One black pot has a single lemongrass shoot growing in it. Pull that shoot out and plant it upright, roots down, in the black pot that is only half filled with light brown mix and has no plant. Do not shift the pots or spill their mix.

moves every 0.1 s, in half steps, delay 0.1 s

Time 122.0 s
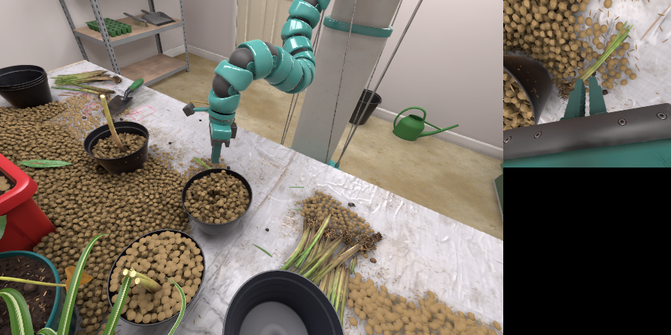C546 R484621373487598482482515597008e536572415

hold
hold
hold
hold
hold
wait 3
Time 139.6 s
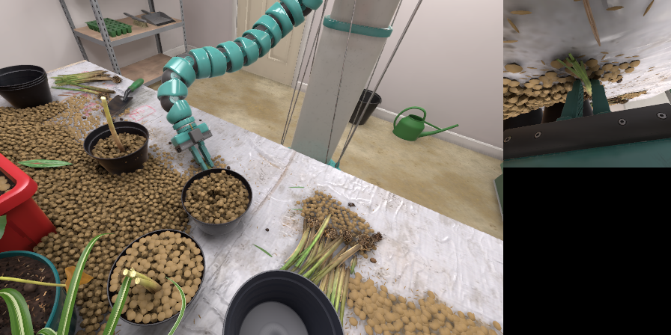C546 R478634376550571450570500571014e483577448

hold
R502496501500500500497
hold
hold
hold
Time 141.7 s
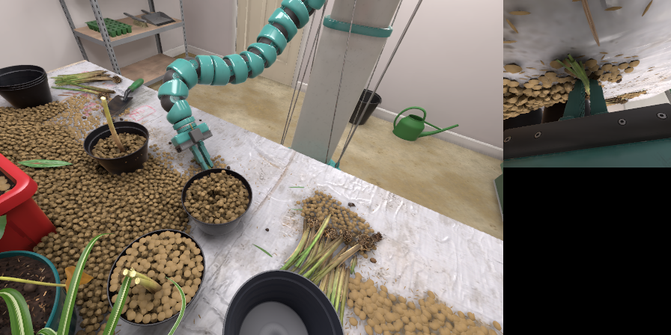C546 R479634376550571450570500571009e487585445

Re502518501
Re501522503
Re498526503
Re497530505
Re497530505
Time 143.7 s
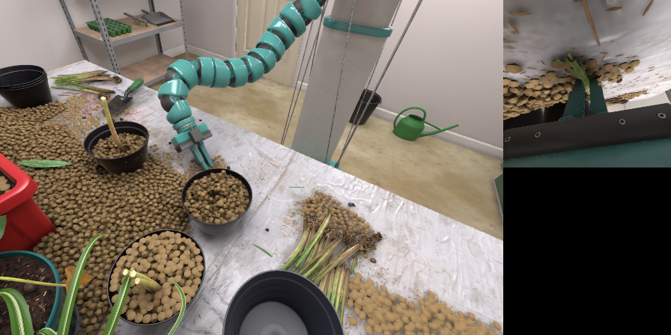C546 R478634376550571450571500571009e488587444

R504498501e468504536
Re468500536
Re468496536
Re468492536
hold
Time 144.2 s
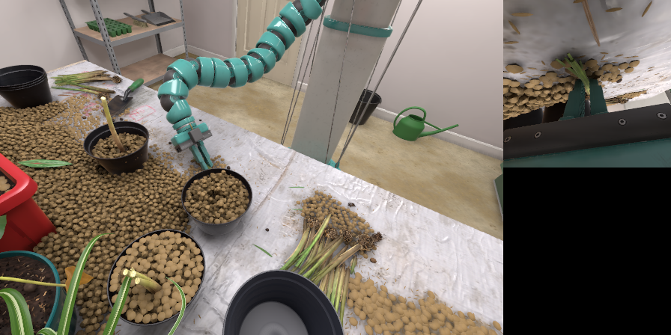C546 R478634376551570450571500571009e487586445

Re479490527
hold
hold
R498486503503502502500e526538462
R501476503505502506500
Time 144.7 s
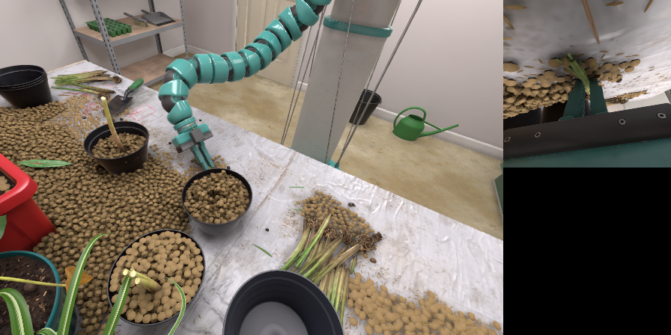C546 R478633376550570450571500571009e486585446

R506464502510500514500e543502455
R508454503512500521500
R506448502513500526500e555416463
R506446502514500532500e574404459
R511450502515502535500e588418446
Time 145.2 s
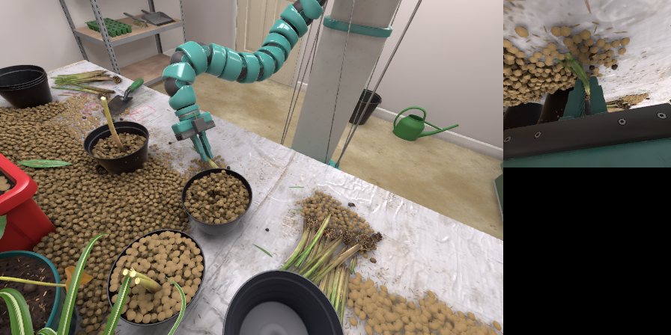C546 R479622376535583457571506570009e501573435

R503456509515502535500
R504460512515504535500e590466443
R504460512515506535500e586476445
R508460510514508536500e591480449
R509462508514508536500e584494456
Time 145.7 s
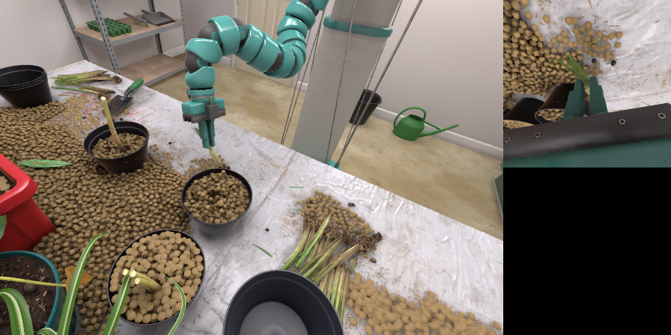C546 R480611379505594467570520568009e525563422

R509462508514508536500e577504459
R508464510513508533500e568514462
R506466509510508528500e552514470
R507474505508506520500e536512479
R503484502504504512500e518510488
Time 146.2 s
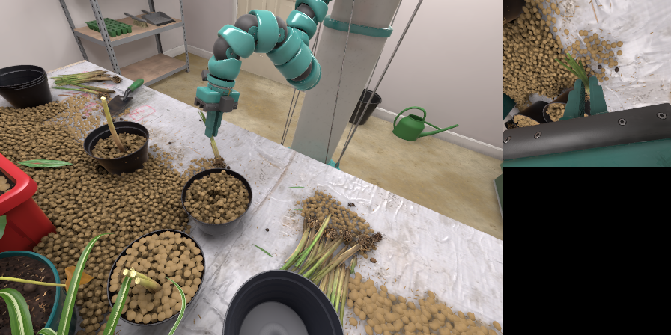C546 R481604381479595477568531566009e542564413

R502490501e505504493
hold
hold
hold
R502500501
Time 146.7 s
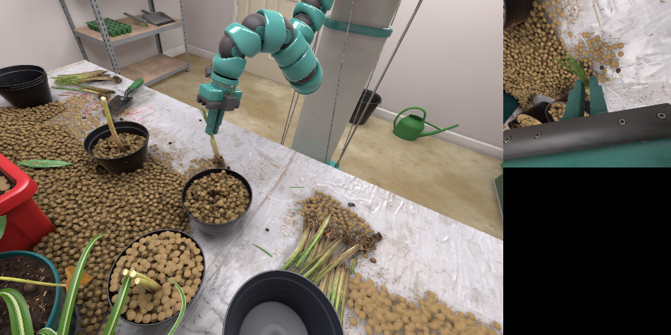C546 R481603381476594477567533566009e543565412

hold
hold
hold
hold
hold
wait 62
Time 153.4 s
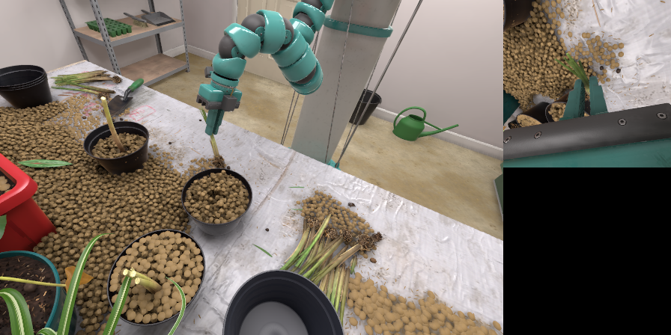C546 R481603381476594477568533566009e543565412

hold
hold
hold
hold
hold
hold
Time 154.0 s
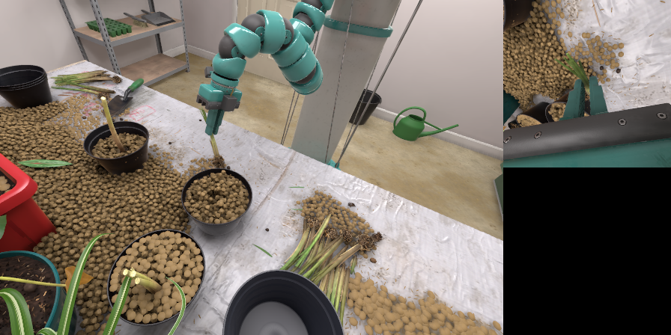C546 R481603381476594477568533566009e543565412

hold
hold
hold
hold
hold
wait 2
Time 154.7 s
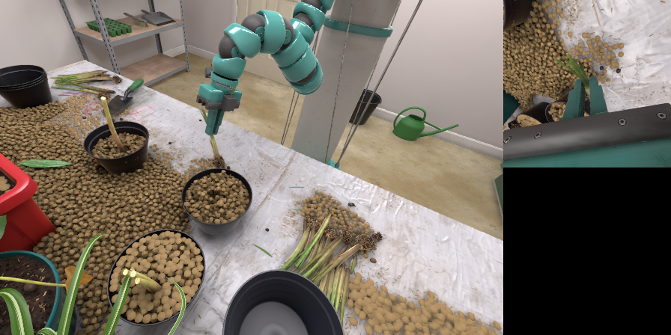C546 R481603381476594477568533566009e543565412

hold
hold
hold
hold
hold
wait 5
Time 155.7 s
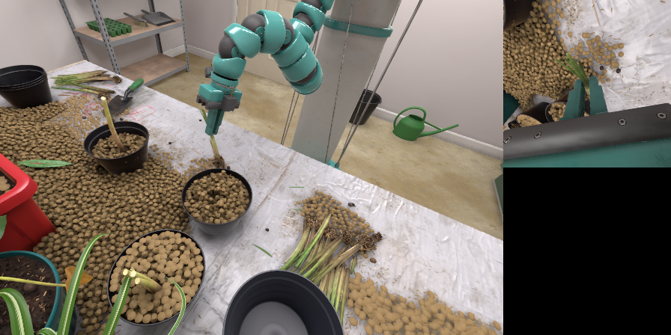C546 R481603381476594477568533566009e543565412

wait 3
R509498504507498505500
R515498506515498510500
R524500507523498516500
R528500509528498522500
R529500510530498523500
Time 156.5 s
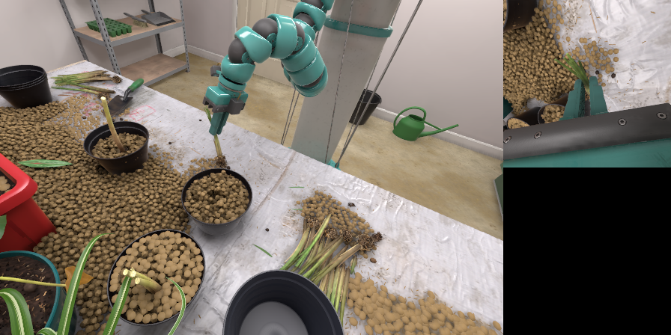C546 R485603383466594491563530572009e551567409

R531500512530498523500
R528502512532500524500e548524490
R525502513532500524500e545524495
R523502513530498523500
R521500512530498523500
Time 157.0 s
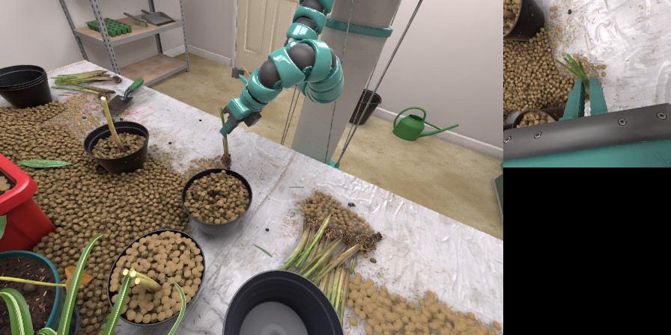C546 R491604386447583516556521580009e564574407

R518504512529496525500
R516506511528494527500
R514506512526492525500
R513506509526492525500
R510508510527492528500
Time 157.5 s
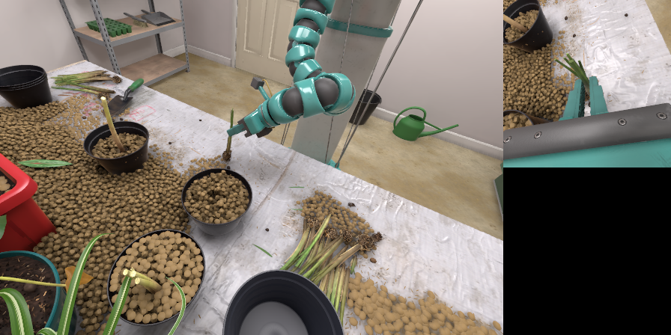C546 R495606388428562531548512587009e573587407

R513510509527492528500
R514512507528492527500
R516512501525492524500e515546525
R518514498517492517500
R523516494508494506500
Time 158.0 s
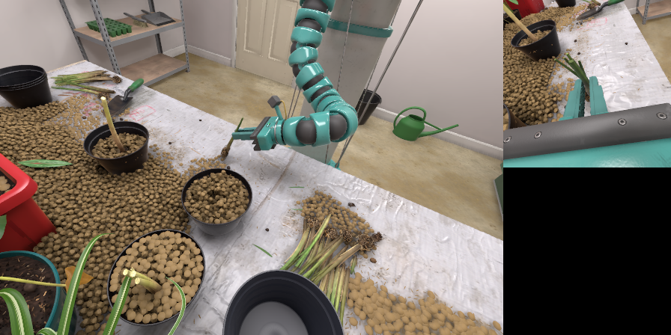C546 R498609389414537536540502592009e579599412

R527520492502498494500
R528518490495500487500
R528520490493500483500
R528526490492500480500
R526530491490500476500
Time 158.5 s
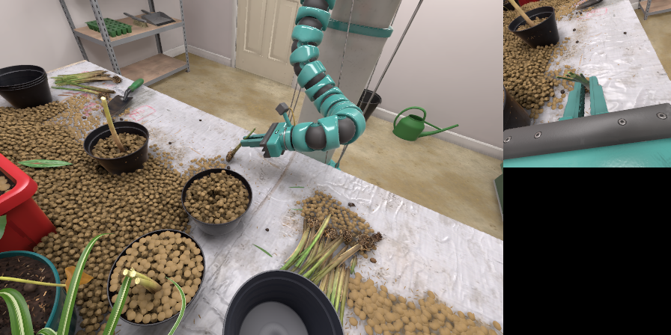C546 R506614386418546534538501592009e582597412

R521534490489500473500
R517532493488500472500
R521526495488500472500
R519520496490502479500
R515516496494500484500
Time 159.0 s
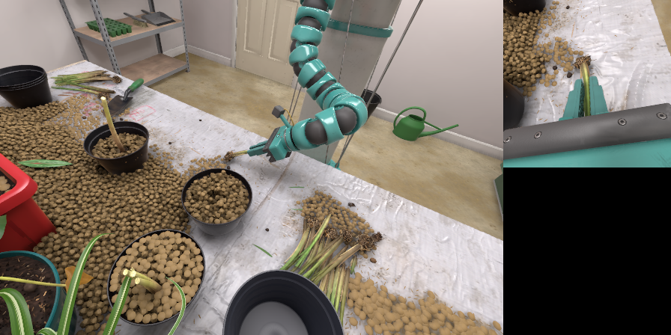C546 R511621384431566529539501592009e582591412

R508508498497500491500
hold
hold
R502498501500500500496
hold
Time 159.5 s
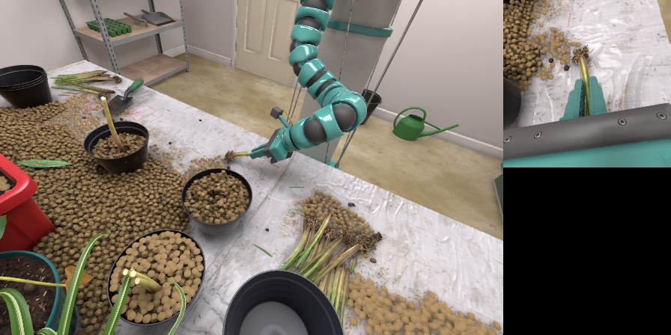C546 R512623384433569528539500592008e582591412

hold
R502498501501500498509
hold
hold
hold
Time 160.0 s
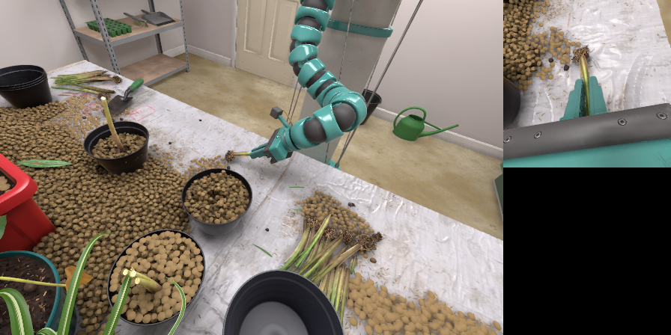C546 R512623384434569528539500592008e582590412

hold
hold
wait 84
R499500497493504495500
R499500494487508491500
R498498489480514486500
